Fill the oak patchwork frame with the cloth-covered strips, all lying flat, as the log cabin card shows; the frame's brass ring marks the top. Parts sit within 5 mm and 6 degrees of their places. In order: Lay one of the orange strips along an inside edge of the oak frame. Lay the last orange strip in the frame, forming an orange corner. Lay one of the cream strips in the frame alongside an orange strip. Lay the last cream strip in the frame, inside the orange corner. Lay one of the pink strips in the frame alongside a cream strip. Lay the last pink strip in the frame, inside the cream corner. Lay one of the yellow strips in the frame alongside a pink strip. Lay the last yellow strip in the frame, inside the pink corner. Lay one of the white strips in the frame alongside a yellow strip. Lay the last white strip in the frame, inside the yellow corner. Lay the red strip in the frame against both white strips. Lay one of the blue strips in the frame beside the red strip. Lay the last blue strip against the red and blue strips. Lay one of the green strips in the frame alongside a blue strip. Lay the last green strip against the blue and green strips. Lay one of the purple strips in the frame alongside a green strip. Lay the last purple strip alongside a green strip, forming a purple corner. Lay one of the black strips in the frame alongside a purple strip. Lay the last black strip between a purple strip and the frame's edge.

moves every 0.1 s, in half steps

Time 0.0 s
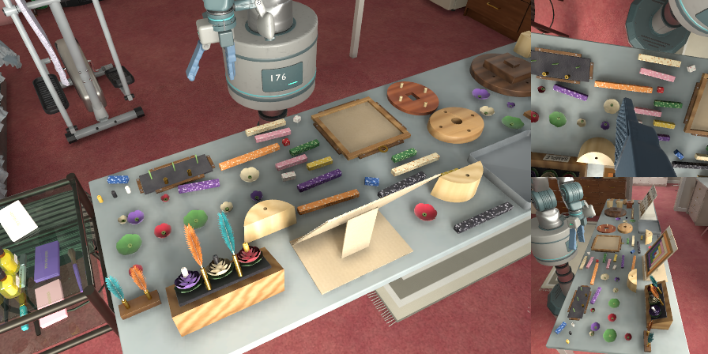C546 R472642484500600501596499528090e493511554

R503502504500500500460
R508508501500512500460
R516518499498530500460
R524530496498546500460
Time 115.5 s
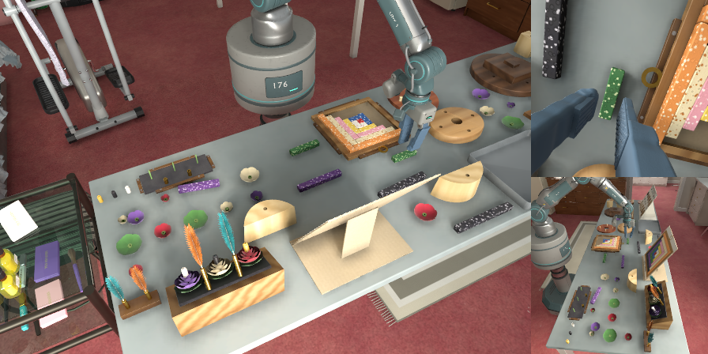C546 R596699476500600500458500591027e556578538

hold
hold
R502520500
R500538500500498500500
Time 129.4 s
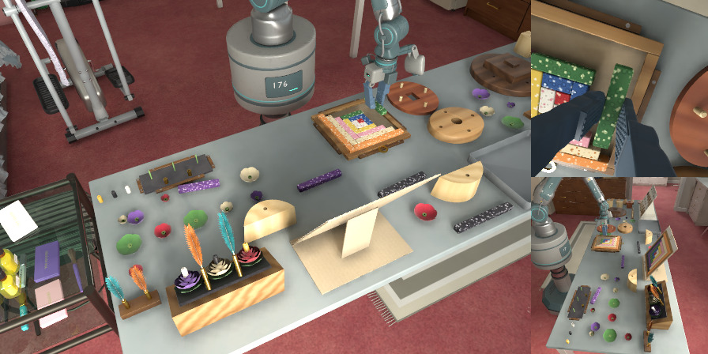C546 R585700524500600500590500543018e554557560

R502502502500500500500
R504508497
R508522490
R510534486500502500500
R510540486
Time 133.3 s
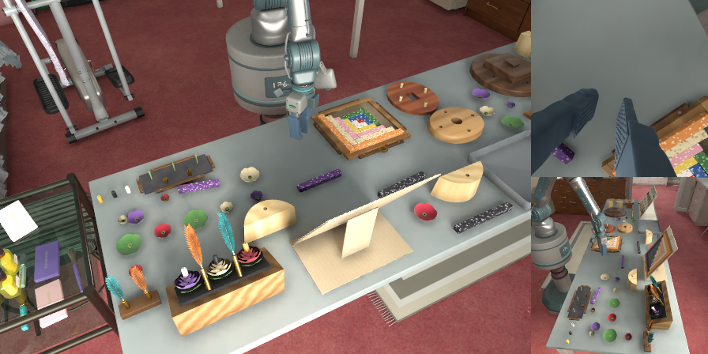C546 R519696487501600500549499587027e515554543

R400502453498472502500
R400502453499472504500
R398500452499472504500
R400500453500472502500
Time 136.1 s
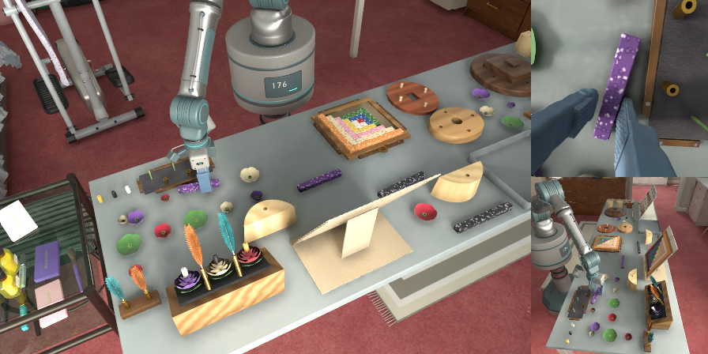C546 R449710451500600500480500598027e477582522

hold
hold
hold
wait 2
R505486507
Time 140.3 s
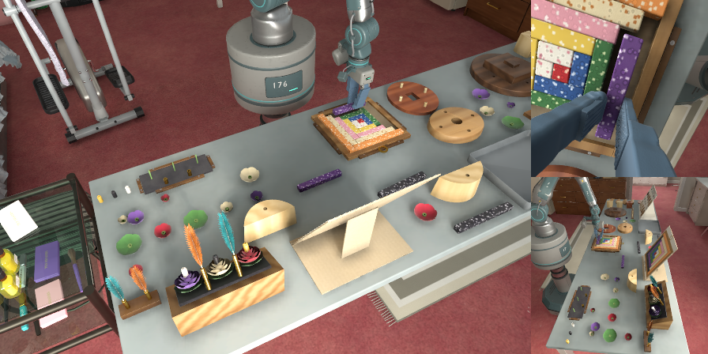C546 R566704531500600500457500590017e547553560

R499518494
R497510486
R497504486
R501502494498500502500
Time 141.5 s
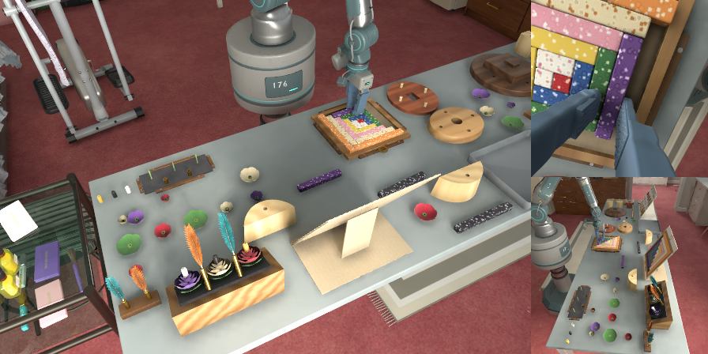C546 R566707529500600500458500591024e548555557

R503502504
R501500504
R501484506
R498468500500500500503
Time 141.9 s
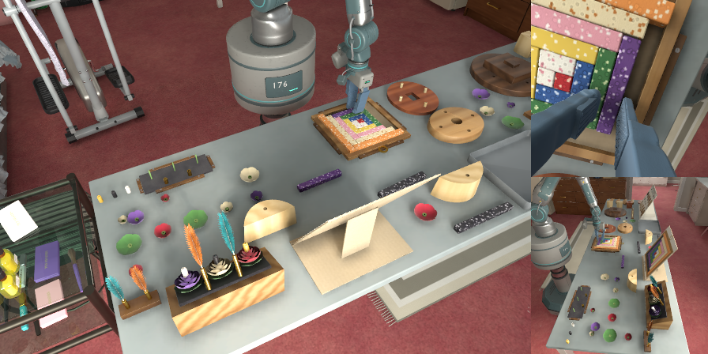C546 R565704529500600500458500591024e547554558

R485460472
R470462438
R460472414
R454482403500498500500
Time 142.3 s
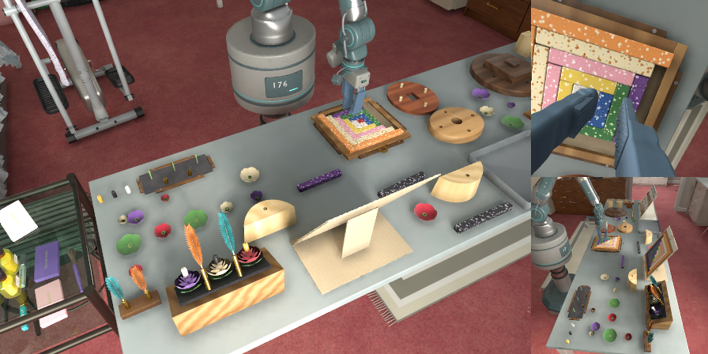C546 R559697515500600500457500590027e539551557

R449492400
R449498400
R451502399
R451502399
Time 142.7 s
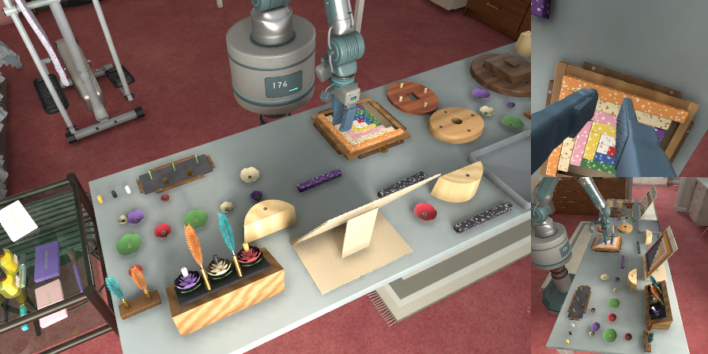C546 R550696496501600501457500590027e531554547

R449502400
R449502400
R451504399498498502500
R451506399
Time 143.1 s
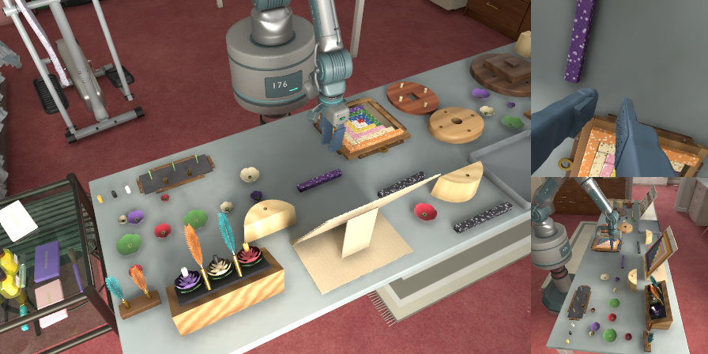C546 R538696472501600501456499590027e525561537

R452512403
R456514413
R467514433
R480510455
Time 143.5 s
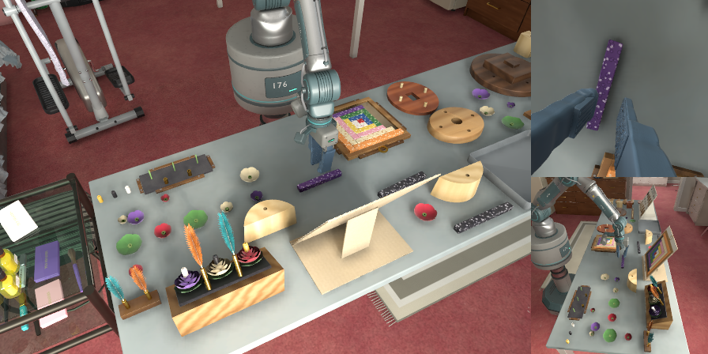C546 R529699455501600501456499590027e521571527

R490506479
hold
R502502502
R504502501498500500500
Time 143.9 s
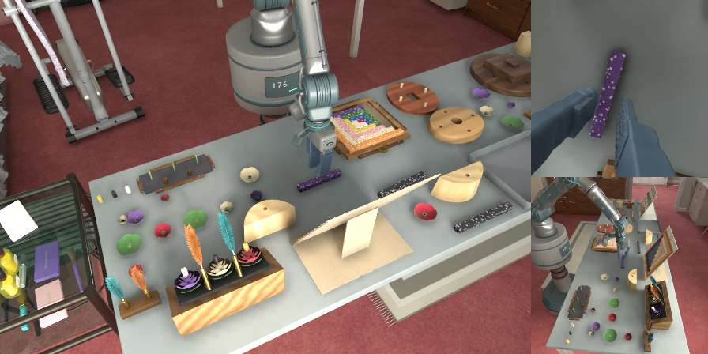C546 R529699453500600500456500590027e520572526

hold
hold
R504518497
R505536495
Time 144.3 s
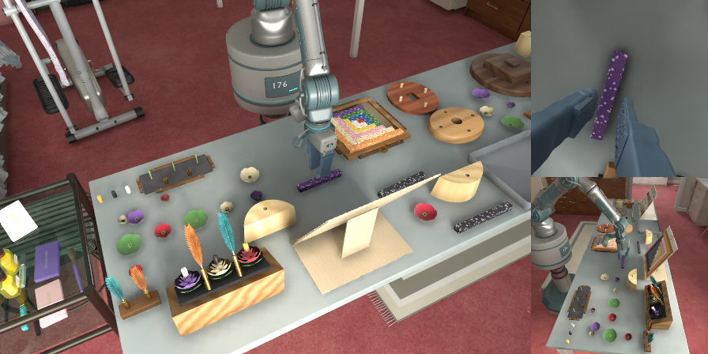C546 R529700453500600500456500590027e520573525

R503544495
R502538498
R502530502
R503524504500500500486
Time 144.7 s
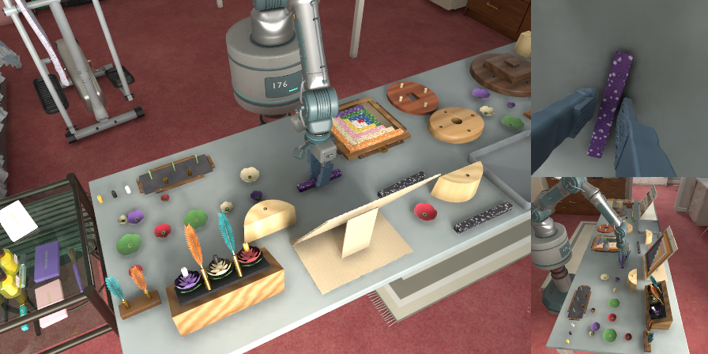C546 R529709452500600500456500590027e521578522

R503516504
hold
hold
R503498504
R508476509498506500500
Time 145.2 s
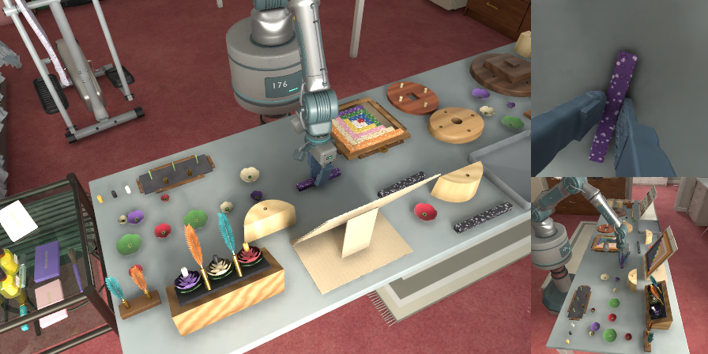C546 R529710452500600500456500590018e521579521

R516452519498512500500
R534444543500526500500
R553452566502540500500
R565466580502548502500
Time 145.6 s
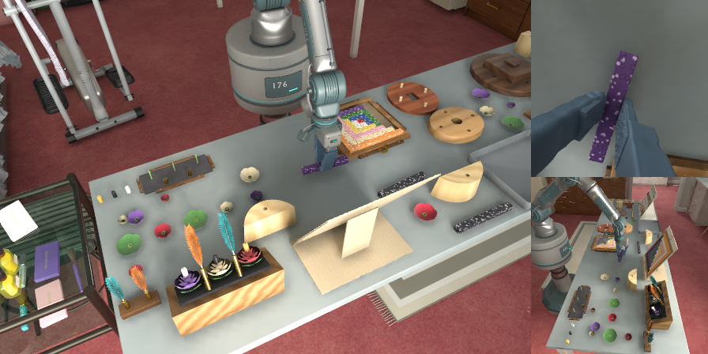C546 R535700460500600499473501596018e524569529

R566476583502550500500
R566488583502552500500
R568496585502554500500
R570502585502554500500
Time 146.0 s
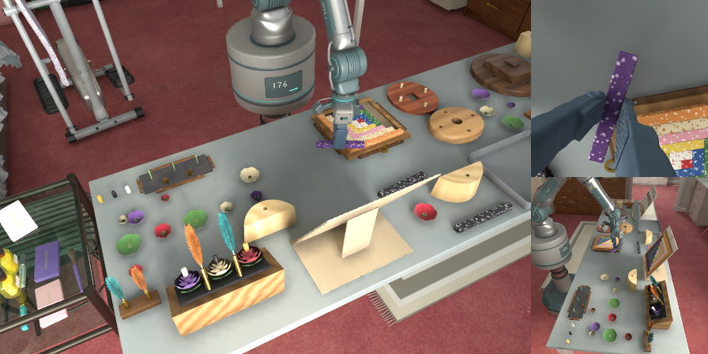C546 R549696477499600499510501599018e531561539

R570502585502552498500
R568502585502552498500
R569502587502554498500
R569502587502554498500
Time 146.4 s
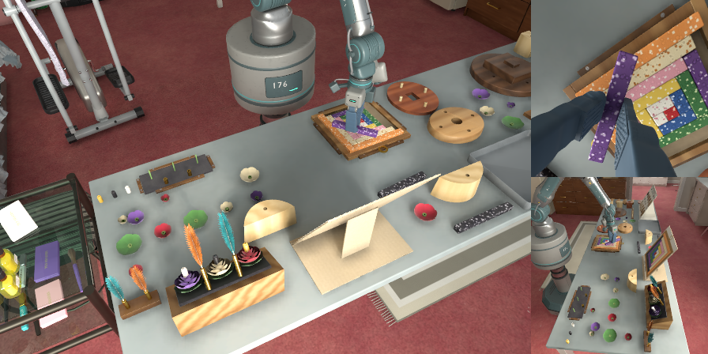C546 R563696495500600500547501588018e539557547

R568502585502554498500
R568508585502552500500
R568514583502552500500
R563520576502548500500
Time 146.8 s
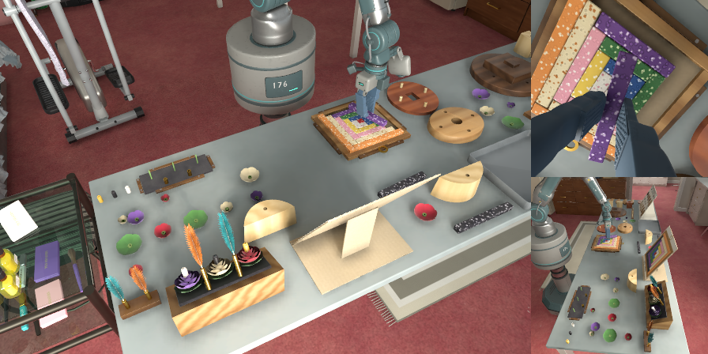C546 R574697510499600500574501567018e547556556

R553520566502542498500
R540518550502530498500
R527512534500520498500
R513506518500510500500
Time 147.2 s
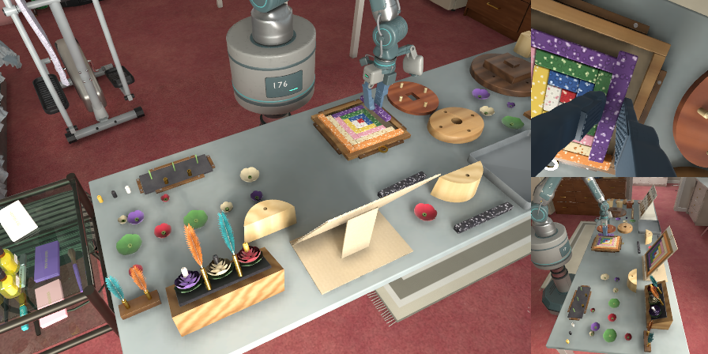C546 R584700523500600500590500544018e553557560

hold
R502502502
hold
hold
hold
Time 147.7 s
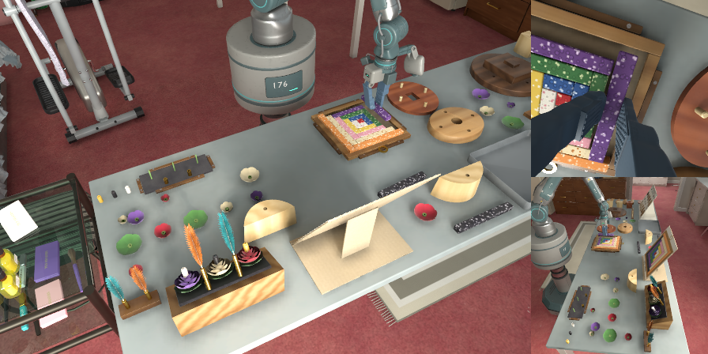C546 R585701524500600500590500543018e554557560

R505512495
R506524491
R505530493
R502526498
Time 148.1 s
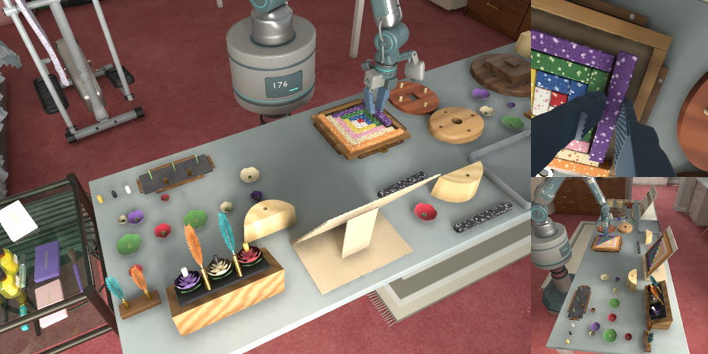C546 R586705522500600500590500543018e555560558

R501518496
R500512490
R500506490
hold
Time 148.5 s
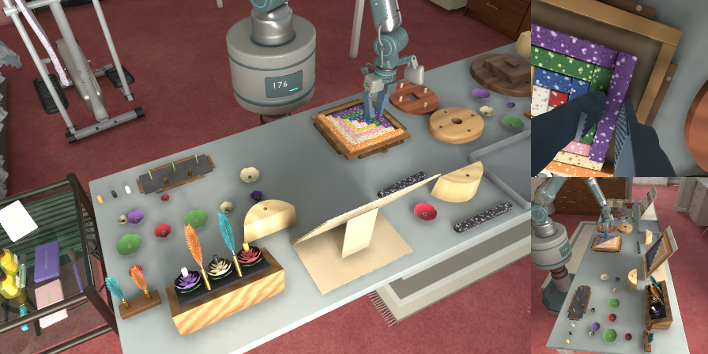C546 R585707520500600500590500543018e556562555

hold
R502502500498500500510
R502502500498500498506
R504500501
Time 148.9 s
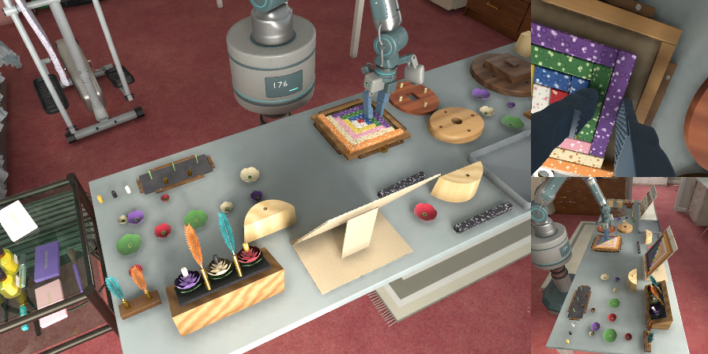C546 R585706520500600499591500542027e556561556

R505500503500500500500
R505486503
R504468497500496500500
R501460471500480500500
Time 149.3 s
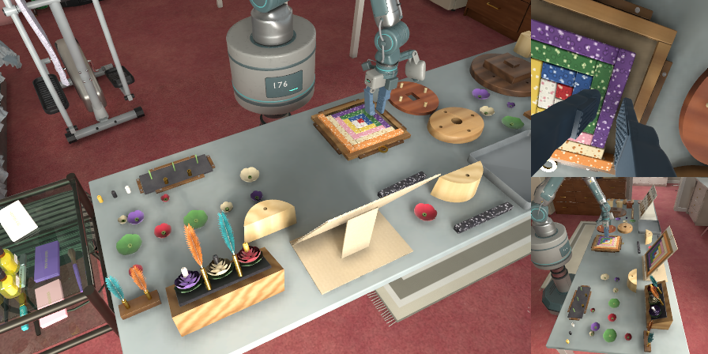C546 R586702519501600499589500545024e555559557

R499462439500462502503
R498474413500446502500
R498482401500438502500
R497492397500436502500
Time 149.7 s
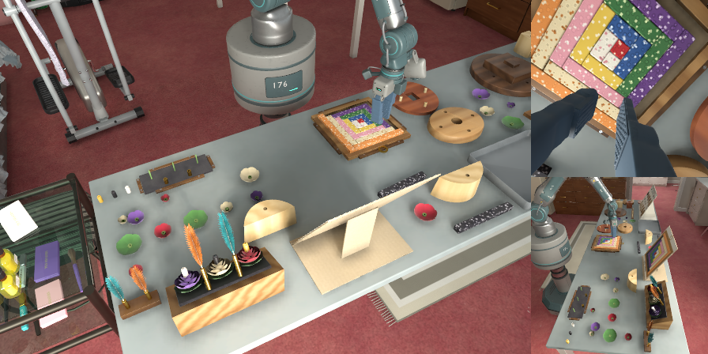C546 R585696501500600500565500576027e551561552

R497496397500436502500
R497500397498436500500
R499502394498436500500
R497502395498434500500
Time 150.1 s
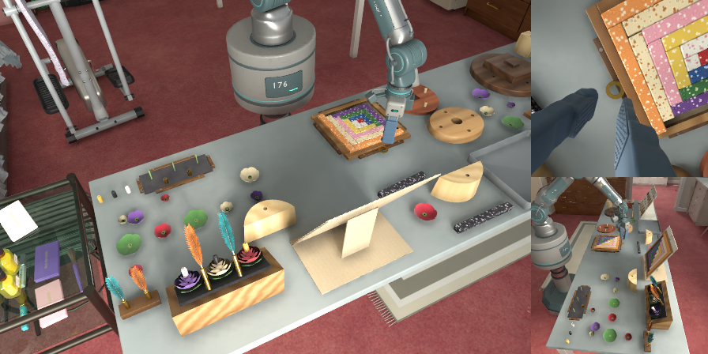C546 R585696478500600501524499597027e550569541

R497502397498434500500
R497504397498436500500
R497510397498436500500
R499514405496440501500
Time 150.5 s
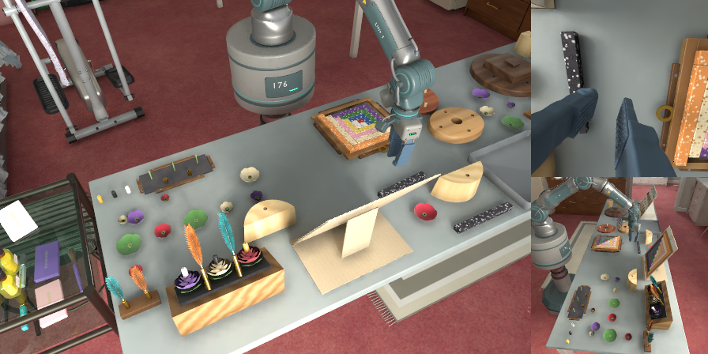C546 R584697456500600501477499597027e549582530

R499514417496448501500
R499512439498460500500
R501510459498474500500
R503506481498488500500
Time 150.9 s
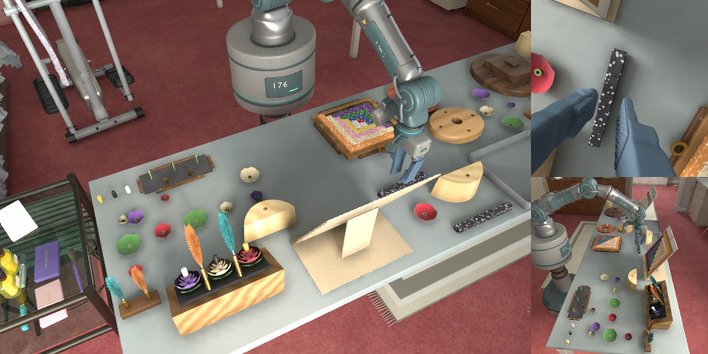C546 R584699444500600501453499588027e549595523

hold
R500500502498500500500
hold
hold
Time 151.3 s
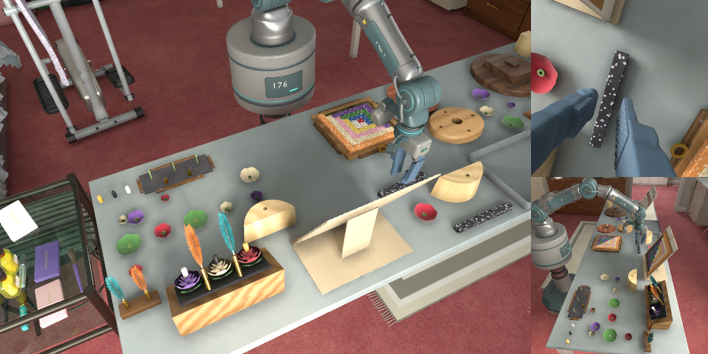C546 R584699444500600500452500588027e549595522

hold
R502502502
R502512500
R502528498
R501540496
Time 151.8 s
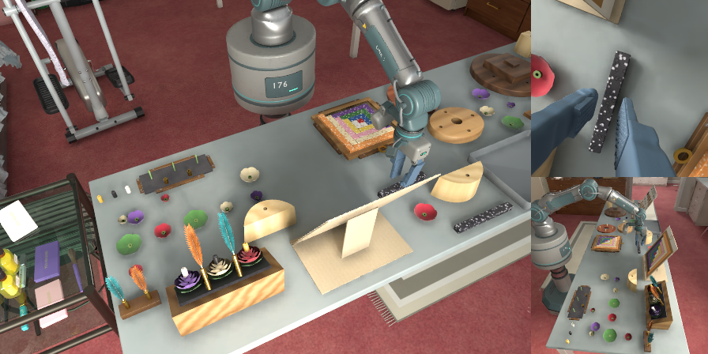C546 R584703444500600500452500588027e549597522

R502540498
R502536500
R502528502
R500520502
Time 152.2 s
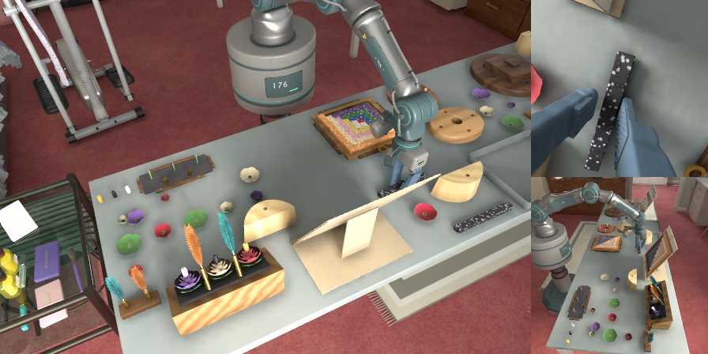C546 R584709443500600500452500588027e550602520

hold
hold
R502500502500498500486
hold
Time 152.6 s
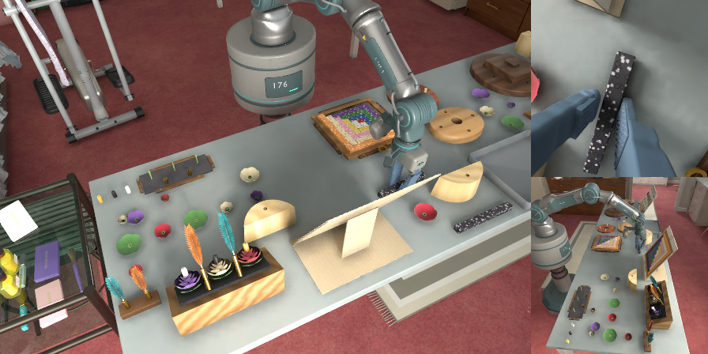C546 R584710443500600500452500588018e550602520

R502502502500500500500
hold
R501498504
R498476513500500500495
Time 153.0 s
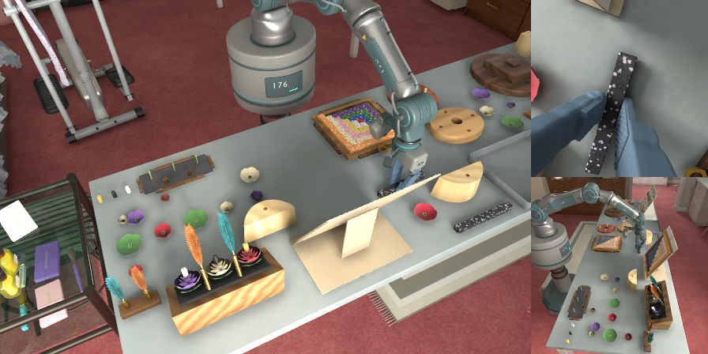C546 R584709444500600500452500588017e550602520

R494452523
R487444551
R478454579500502502500
R473464596
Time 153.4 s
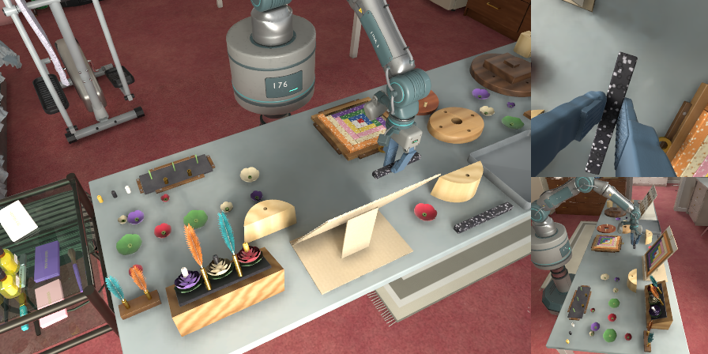C546 R580699455500600499453501588017e547586527

R472474601502502502500
R472488601502502500500
R472498601
R470502603502502502500
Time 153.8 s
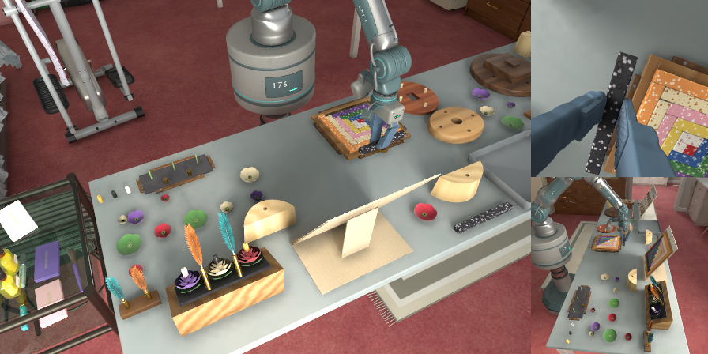C546 R573696476501600499454501589017e544569538

R470502605502502502500
R470502605502502502500
R470502603502502502500
R472502601502502502500
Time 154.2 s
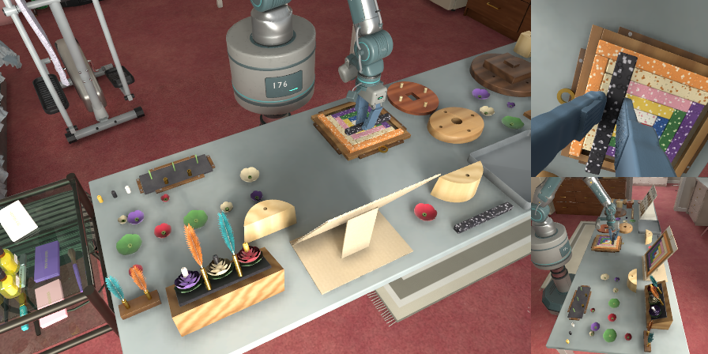C546 R566696497500600499455501589017e541558548

R472502603502502502500
R472506603
R470512601502502500500
R473518596
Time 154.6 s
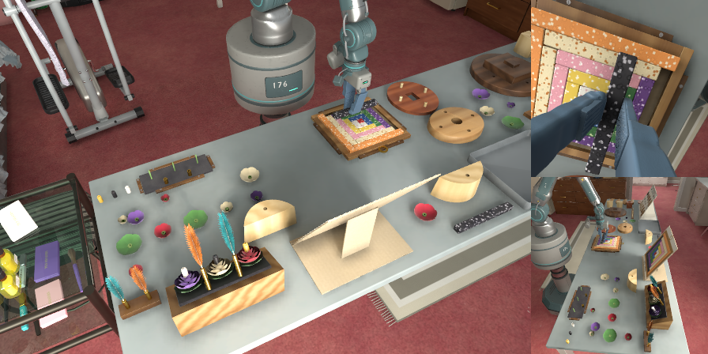C546 R560697518501600499456501590017e539551557

R475522588502502502500
R482518566502502502500
R490512545
R496506523
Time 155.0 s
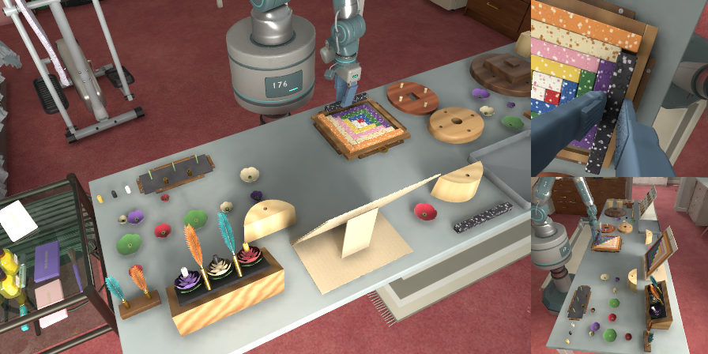C546 R556700530500600500457500590017e539549560

R500504510
hold
hold
R505512503
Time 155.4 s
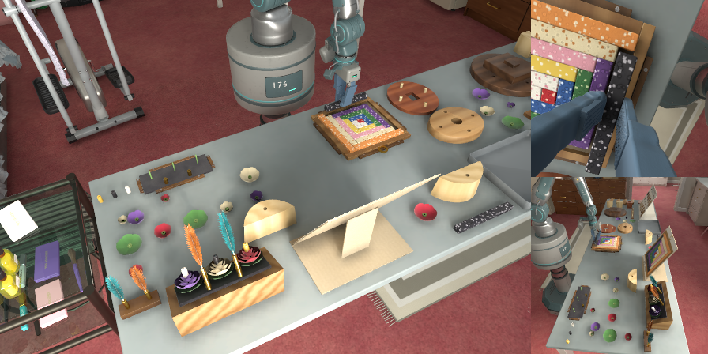C546 R556701531500600500457500590017e539549560

R505524505
R505528505
R502524502
R499514496
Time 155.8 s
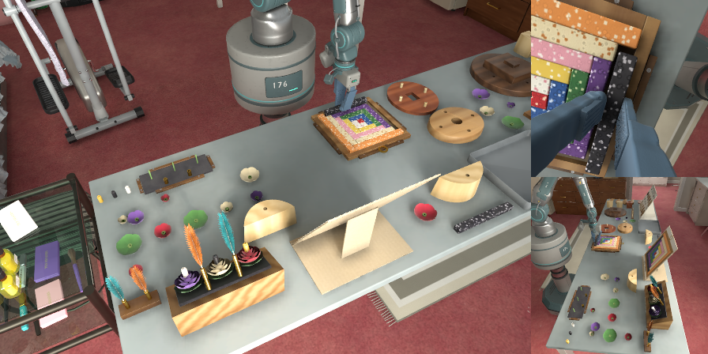C546 R556706531500600500457500590017e542552557

R496508489
R497504492
hold
R502502500498500500500
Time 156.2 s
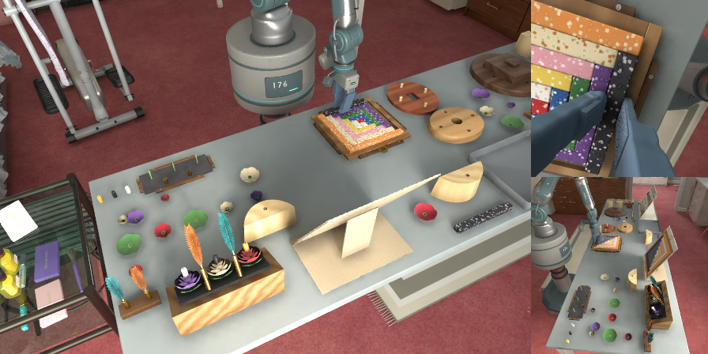C546 R555706529500600500458500591017e542553556

R502504500
hold
hold
R503502504
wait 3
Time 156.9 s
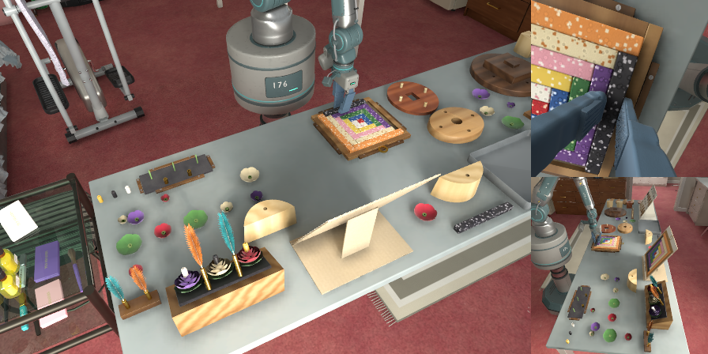C546 R555706529501600500458500591017e542553556

R502502502500500500510
R502502502500500500507
R504502499
hold
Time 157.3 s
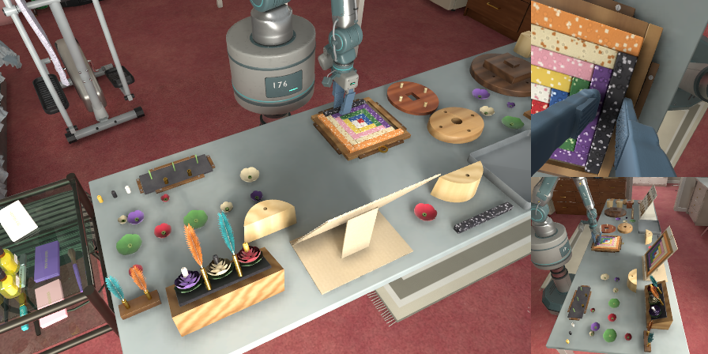C546 R555706529501600500458500591024e541553555

hold
R504502501
R503502504
R503500506
R501498506
R501486504
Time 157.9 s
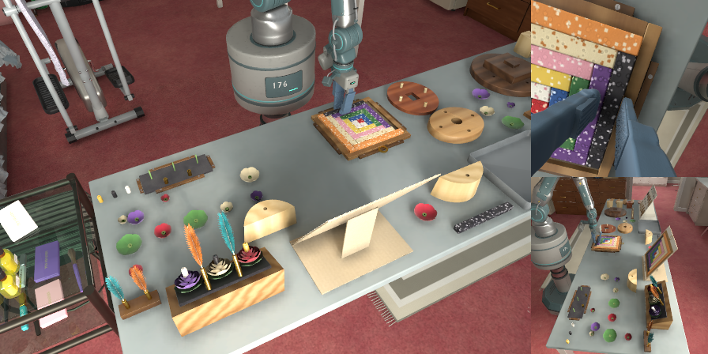C546 R555706530501600500458500591024e541553556

R502472502500500502503
R519462480
R540462454
R553470433
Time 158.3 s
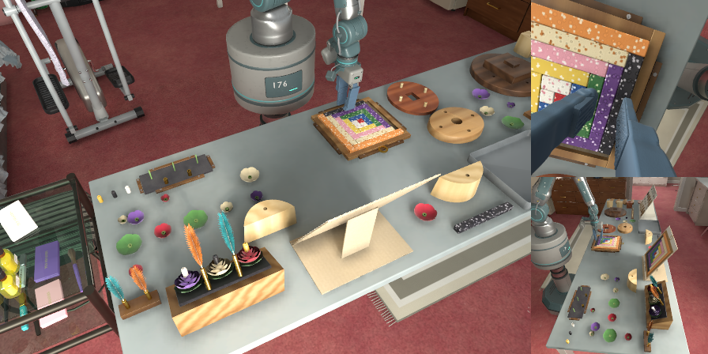C546 R558699525500600500458500591027e539550559

R558480426
R548488438
R535492457
R519496480
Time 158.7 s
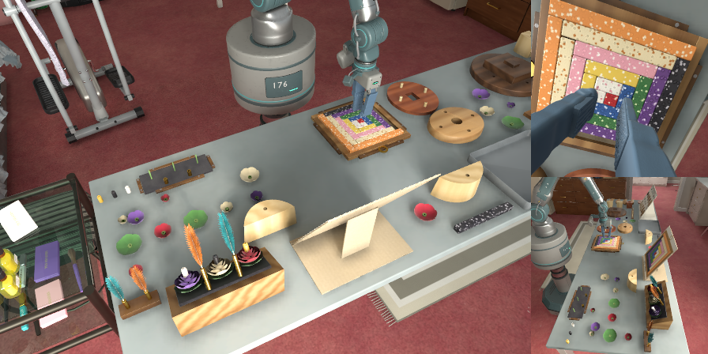C546 R568695512500600501457499590027e542553556

R507500495
hold
hold
hold
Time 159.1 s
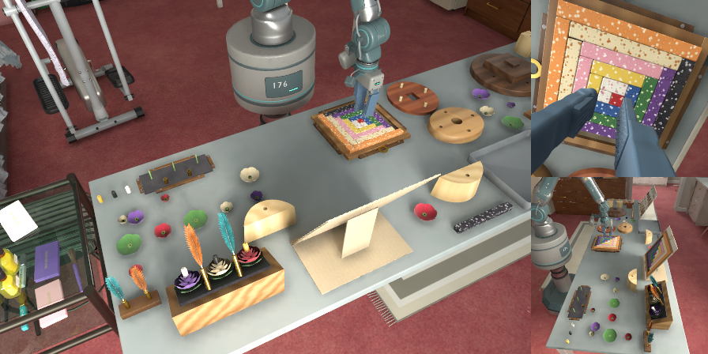C546 R568695512500600500457500590027e542553556

B507501500
B520504500
B536506500
B548508500
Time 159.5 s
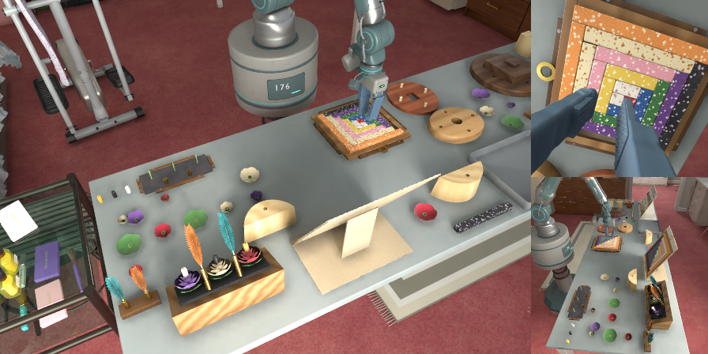C546 R572695505500600500457500591027e545553549

B553509500
B550509500
B542507500
B528504500
